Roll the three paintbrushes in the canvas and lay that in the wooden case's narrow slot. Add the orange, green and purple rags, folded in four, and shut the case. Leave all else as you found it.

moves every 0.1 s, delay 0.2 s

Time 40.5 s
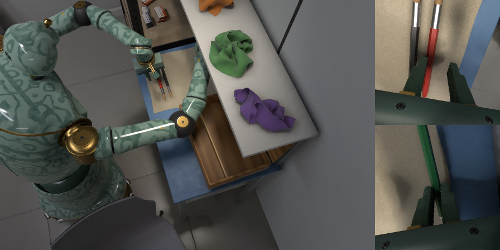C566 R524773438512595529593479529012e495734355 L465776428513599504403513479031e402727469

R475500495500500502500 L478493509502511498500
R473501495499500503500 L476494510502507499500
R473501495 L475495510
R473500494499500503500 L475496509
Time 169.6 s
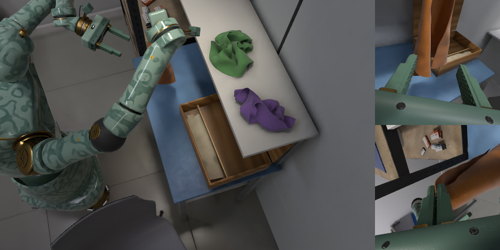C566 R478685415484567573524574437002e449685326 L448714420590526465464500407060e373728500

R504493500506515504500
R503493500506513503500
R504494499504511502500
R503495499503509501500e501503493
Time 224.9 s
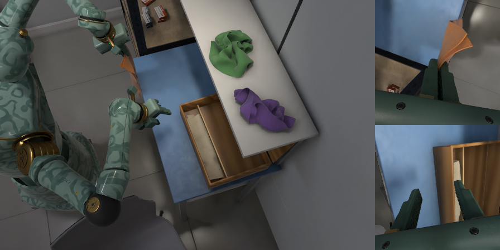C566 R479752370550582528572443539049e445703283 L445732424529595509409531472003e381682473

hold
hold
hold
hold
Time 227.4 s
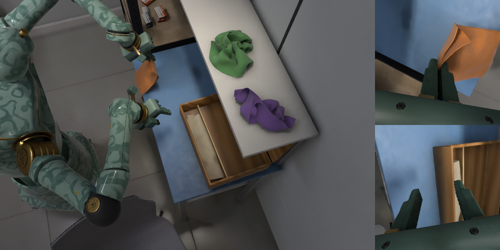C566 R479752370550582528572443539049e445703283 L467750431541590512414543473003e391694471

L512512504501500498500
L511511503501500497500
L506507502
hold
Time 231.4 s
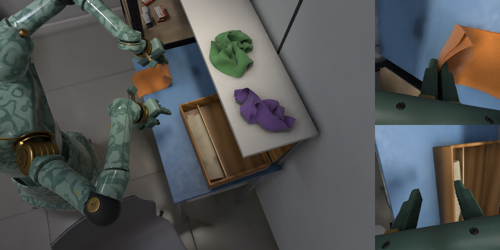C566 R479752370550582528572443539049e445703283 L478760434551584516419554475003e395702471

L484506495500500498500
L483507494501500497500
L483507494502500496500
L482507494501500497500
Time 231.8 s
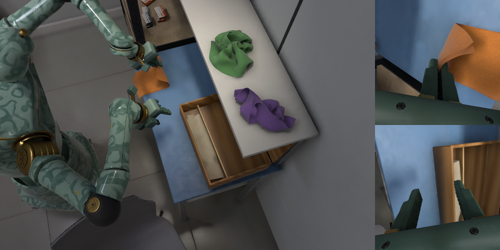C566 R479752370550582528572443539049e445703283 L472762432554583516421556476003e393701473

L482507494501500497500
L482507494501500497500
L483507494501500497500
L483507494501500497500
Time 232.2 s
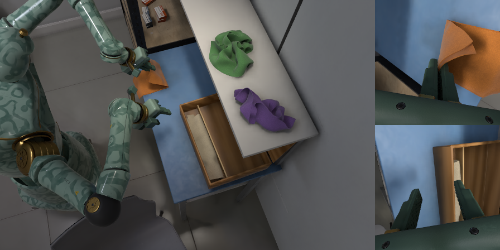C566 R479752370550582528572443539049e445703283 L465765430558580518424561477003e392700475

L484507495501500497500
L485506495501500497500
L487505496501500498500
L487505496501500498500
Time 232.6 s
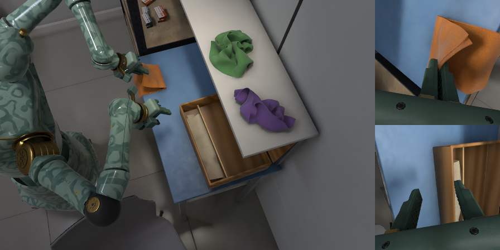C566 R479752370550582528572443539049e445703283 L458768428562576519427565478003e391700476

L487506496501500498500
L487506496501500498500
L487506495500500498500
L488505496500500498500
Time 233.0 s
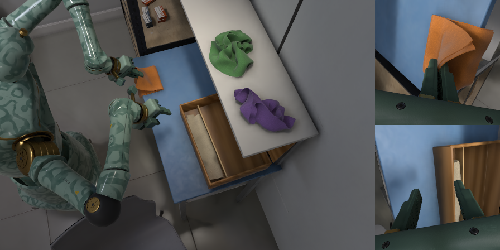C566 R479752370550582528572443539049e445703283 L453771426564574520429567478003e391700475

L492503497
L497500499501500499500
hold
hold
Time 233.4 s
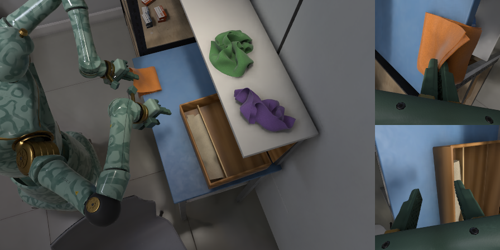C566 R479752370550582528572443539049e445703283 L449773425566572520431569479003e392700474

hold
hold
hold
hold
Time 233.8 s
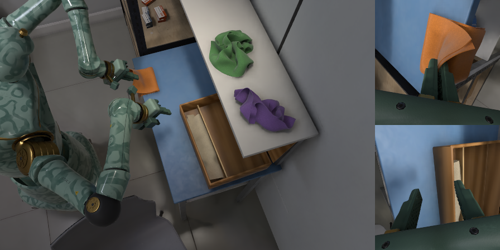C566 R479752370550582528572443539049e445703283 L449773425566572520431569479003e392700474

hold
hold
hold
hold
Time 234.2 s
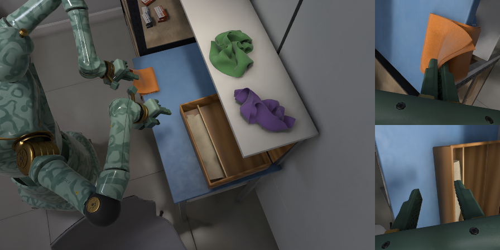C566 R479752370550582528572443539049e445703283 L449773425566572520431569479003e392700474

hold
hold
hold
hold
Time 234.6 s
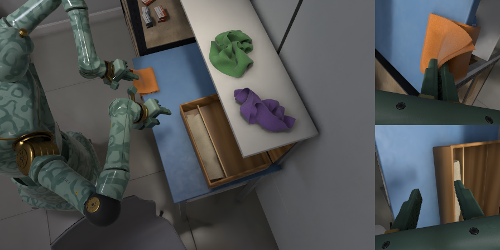C566 R479752370550582528572443539049e445703283 L449773425566572520431569479003e392700474

hold
hold
hold
hold
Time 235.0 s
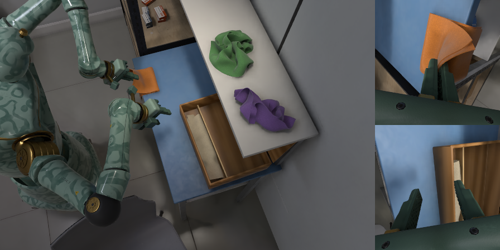C566 R479752370550582528572443539049e445703283 L449773425566572520431569479003e392700474

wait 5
L501501500500500499500
L503503501500500498500
L504503502
L505503502501500498500
L505502501501500498500
L504503501501500498500
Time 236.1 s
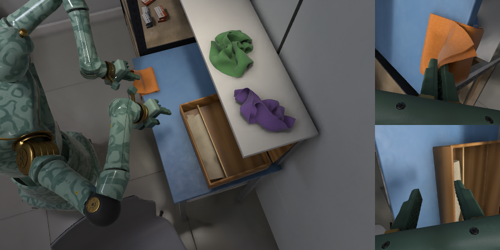C566 R479752370550582528572443539049e445703283 L450774425567571520432570479003e392701474

L504503502500500498500
L504503502500500497500
L504502502501500498500e502499496
L504502501501500498500
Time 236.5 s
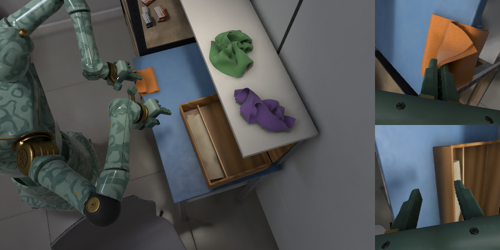C566 R479752370550582528572443539049e445703283 L452775426569569521434572480003e393702474

hold
L501500500
hold
hold
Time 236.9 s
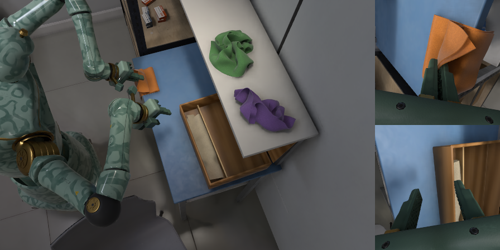C566 R479752370550582528572443539049e445704283 L454776426571567522436574480003e394702473

hold
hold
L499502500500500501500
L499504500500500502500
L500505500499500502500
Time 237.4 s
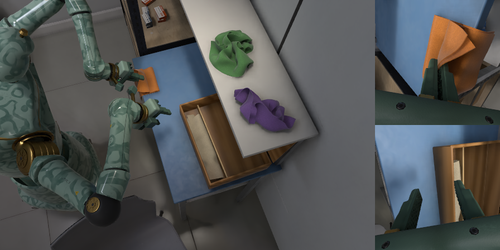C566 R479752370550582528572443539049e445704283 L454776426571567522436574480003e394702473

L500505500499500502500
L499505500499500502500
L499504500499500502500
L500504500499500502500
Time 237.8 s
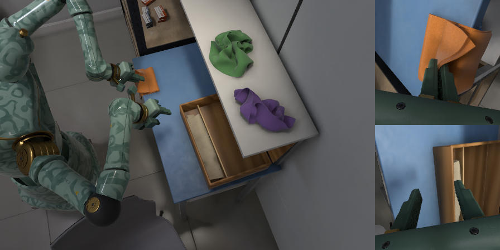C566 R479752370550582528572443539049e445704283 L454779426569570521433572480003e394704473

L500505500500500502500
hold
hold
hold
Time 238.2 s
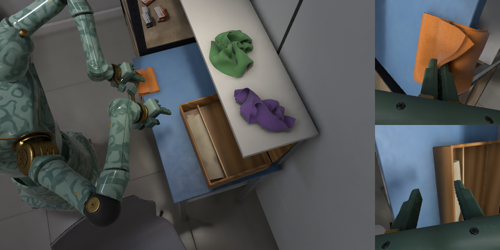C566 R479752370550582528572443539049e445704283 L454781426567572520432570479003e395705473

hold
hold
hold
hold
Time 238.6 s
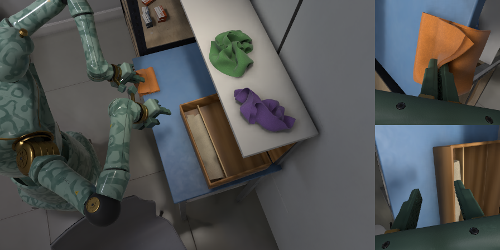C566 R479752370550582528572443539049e445704283 L454781426567572521432570479003e395705473

hold
hold
hold
hold
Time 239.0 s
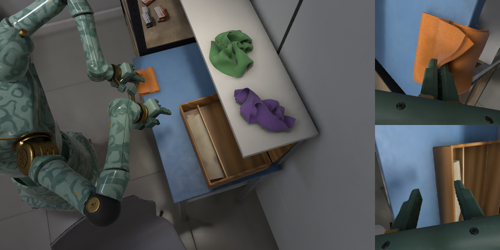C566 R479752370550582528572443539049e445704283 L454781426567572521432570479003e395705473

hold
hold
hold
hold
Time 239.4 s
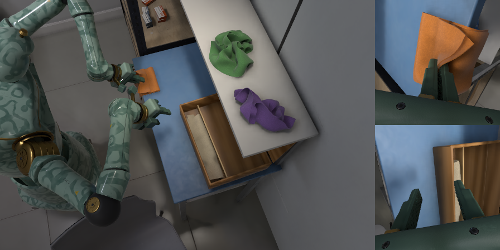C566 R479752370550582528572443539049e445704283 L454781426567572521432570479003e395705473

hold
L500501500
L500502500
L502502501
L503501501
L504501502
L505501502
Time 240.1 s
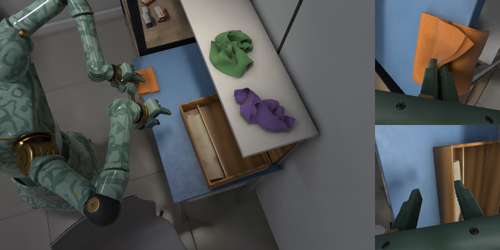C566 R479752370550582528572443539049e445704283 L454781426567571521432570479003e395706473

L505501502
L505501501
L505501501
L505501502
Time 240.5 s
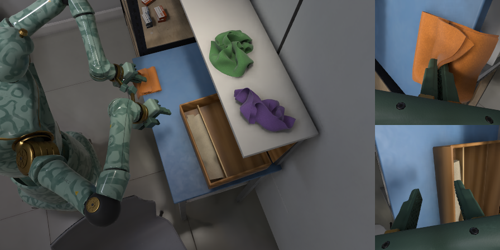C566 R479752370550582528572443539049e445704283 L456781427567571521432570479003e395706473

L505501502
L504500502
L503500501
hold
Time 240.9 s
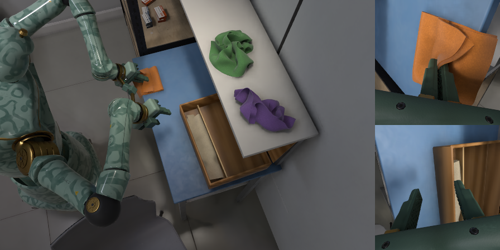C566 R479752370550582528572443539049e445704283 L458781428567571521432570479003e395707474

hold
L500501500
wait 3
L499496500
L498492500
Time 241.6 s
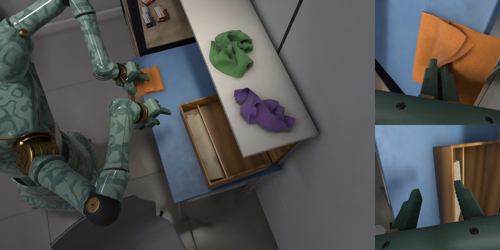C566 R479752370550582528572443539049e445704283 L459781428567571521432570479003e395707474

L498490500
L498491499
L496493498
L493495497
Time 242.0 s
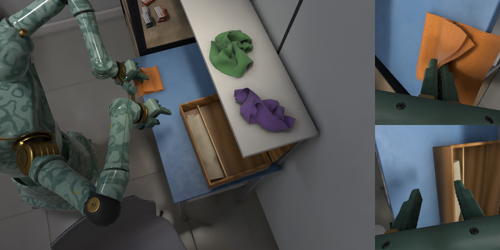C566 R479752370550582528572443539049e445704283 L458779428567572521431570479003e394705474

L492497497
L492498497
L491498497
L492498498
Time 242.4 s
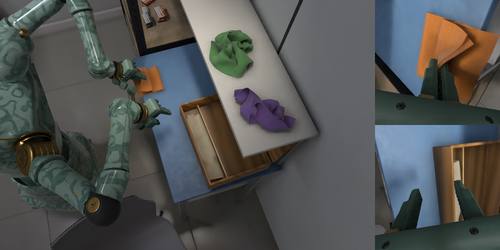C566 R479752370550582528572443539049e445704283 L456777427567572521431570479003e394703474

L493501498
L495504498
L496505499
L497504499
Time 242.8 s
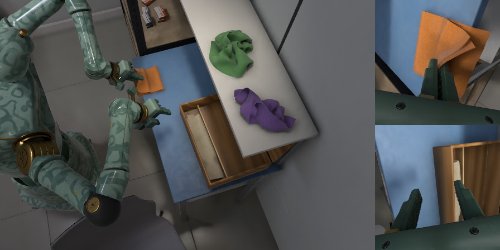C566 R479752370550582528572443539049e445704283 L453777426567572520431570479003e393703474

L497503499
hold
hold
L500499500
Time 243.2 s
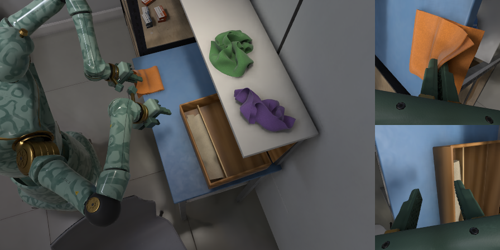C566 R479752370550582528572443539049e445704283 L452779426567572520431570479003e394703473

L500499500500500500510
L500499500500500500506
hold
L499500500
L499500500500500500507
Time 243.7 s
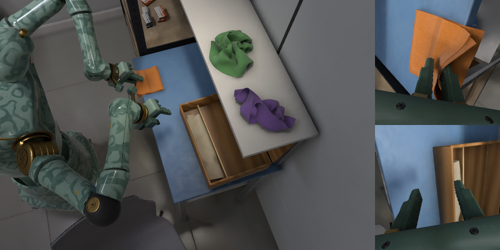C566 R479752370550582528572443539049e445704283 L452779426567572520431570479009e394703473

hold
hold
hold
L499500499
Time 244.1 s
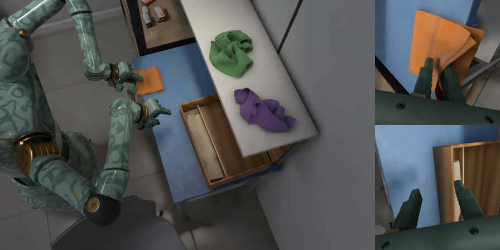C566 R479752370550582528572443539049e445704283 L452779426566572520431570479014e394704474

R499499500 L495499498
L490499497500500500505
L488498497
L488499496
L489499496
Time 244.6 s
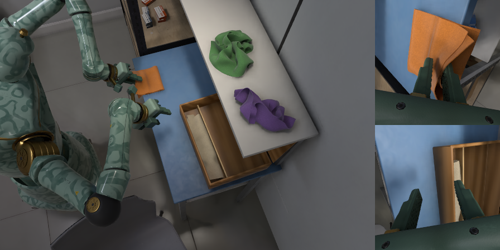C566 R479752370550582528572443539049e445703283 L450779425566572520431570479019e394703473

L489498496500500500505
R499499500 L488498496
L488496497499500500504
L491487501496499500500
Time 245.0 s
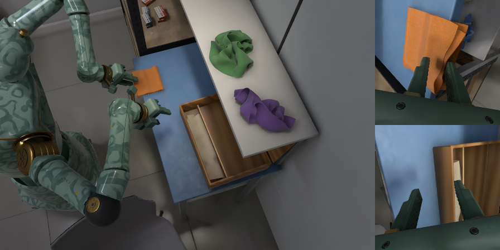C566 R479752370550582528572443539049e445703283 L445778424567572520431570479024e394702473

L493478506494497501504
L494472508492497501500
L494471508492497501504
R499499500 L495472508492497500500
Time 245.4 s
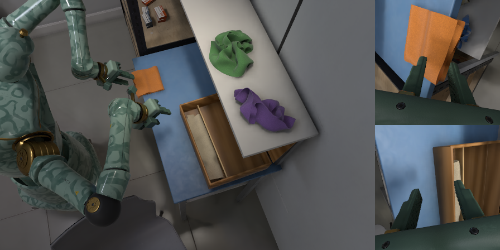C566 R479752370550582528572443539049e445703283 L441774424566573518431568474032e390699476

L495472508492497500504
L494471508491497501500
L494471508491497501500
L497475506490495499500
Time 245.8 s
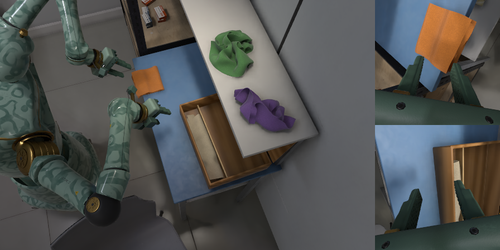C566 R478751370550582528572443539049e445703283 L439762427565575512432564464040e381696485

R498500501500500500503 L499480504489494498500e484499511
R493503508500501499500 L500481503488493497500e486501510
R488506517500501498500 L500480503488493497503
R485508521501501498500 L499481504488493497500
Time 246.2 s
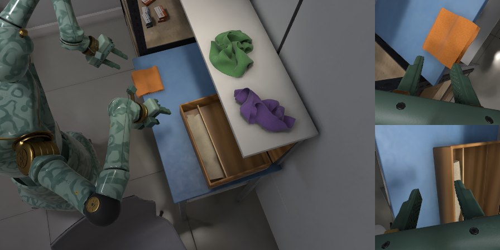C566 R478752370550582528572443539052e445703283 L438751430564576505435558450040e373696492

R485508521501502498505 L500482504488493498500
R485508521501502498500 L500481503488493498500
R485508521501502499500 L500480503488493497500
R485508521501501499500 L499481504488493497500
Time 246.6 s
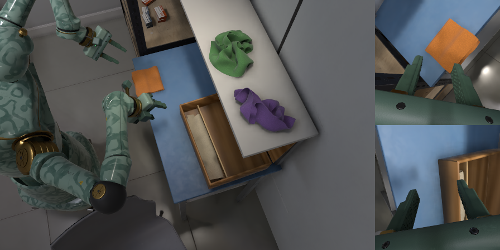C566 R473755378553580527571441537057e449700291 L438744432567574498443550435043e367697496

R485508521501501498505 L500481503488493497503
R485508521501502498500 L500481503488493497500
R485508521501502499500 L500480504487493497500
R485507521501501499500 L500480504487494497500
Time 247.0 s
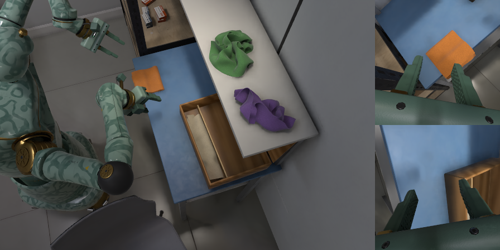C566 R467758387555579527571439535062e453698304 L438736433570571492452539421045e363699500

R484507521501501498505 L500480504488494497500
R485508521501502498500 L499481503488493498500
R485508520501502498503 L499480503488493498500
R485508520 L500480504488493497503
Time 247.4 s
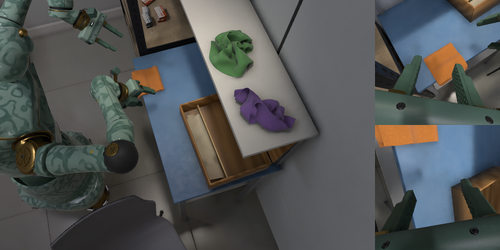C566 R461762396558577526570437532067e455697318 L438727435574566487461525411046e359702502

R485508520501501498500e497499534 L500480504488493497500
R485508521501502498500e496499535 L500480504488493497500
R485508521501502499505e494500535 L500481504489494497500
R485508520501502499500e493501532 L500488502493496498500
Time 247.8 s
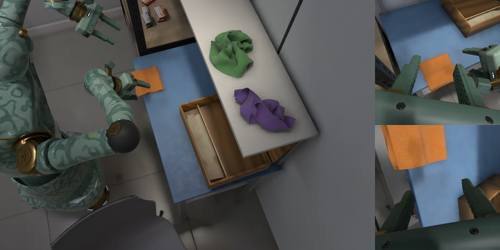C566 R456765404560576526569434530070e455697332 L438719437577561483472510405049e356703504

R485508520501502498500e492503533 L499495500
R485508521e492507532
R484507521501501499505
R485508520501502498500
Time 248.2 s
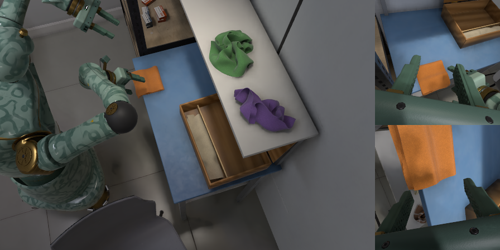C566 R450769413563574524569432527075e453698347 L438714438580557482478500403049e355704504

R486507519
R491504512
R496501504
hold
